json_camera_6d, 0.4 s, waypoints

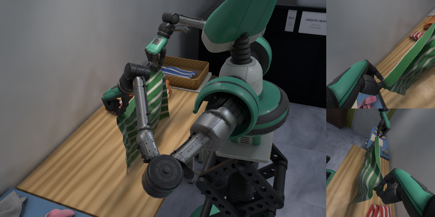R -23 -180 1449, 3 84 55, -68 41 -60, 0, tips 16 42 122, 16 56 124, 7 45 63, -10 43 56, -22 42 51. L -154 16 1158, 2 84 55, 83 29 -47, 0, tips 15 -42 123, 16 -55 125, 7 -45 63, -11 -43 56, -22 -41 51. Base. Camera 978, -3 -84 -55
{"right": {"position": [-0.023, -0.180, 1.449], "rotation": [0.732, 0.356, -0.581, -0.681, 0.414, -0.604], "gripper": 0.000, "thumb": [0.016, 0.042, 0.122], "index": [0.016, 0.056, 0.124], "middle": [0.007, 0.045, 0.063], "ring": [-0.010, 0.043, 0.056], "little": [-0.022, 0.042, 0.051]}, "left": {"position": [-0.154, 0.016, 1.158], "rotation": [0.551, -0.468, 0.691, 0.834, 0.289, -0.470], "gripper": 0.000, "thumb": [0.015, -0.042, 0.123], "index": [0.016, -0.055, 0.125], "middle": [0.007, -0.045, 0.063], "ring": [-0.011, -0.043, 0.056], "little": [-0.022, -0.041, 0.051]}, "base": [0.000, 0.000, 0.000]}

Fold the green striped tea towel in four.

{"right": {"position": [-0.022, -0.180, 1.450], "rotation": [0.732, 0.355, -0.582, -0.681, 0.413, -0.604], "gripper": 0.000, "thumb": [0.020, 0.071, 0.107], "index": [0.022, 0.027, 0.108], "middle": [0.007, 0.044, 0.063], "ring": [-0.010, 0.044, 0.056], "little": [-0.021, 0.042, 0.051]}, "left": {"position": [-0.153, 0.015, 1.159], "rotation": [0.551, -0.467, 0.691, 0.834, 0.289, -0.470], "gripper": 0.000, "thumb": [0.020, -0.071, 0.107], "index": [0.023, -0.023, 0.107], "middle": [0.006, -0.045, 0.063], "ring": [-0.011, -0.043, 0.056], "little": [-0.022, -0.041, 0.051]}, "base": [0.000, 0.072, 0.000]}
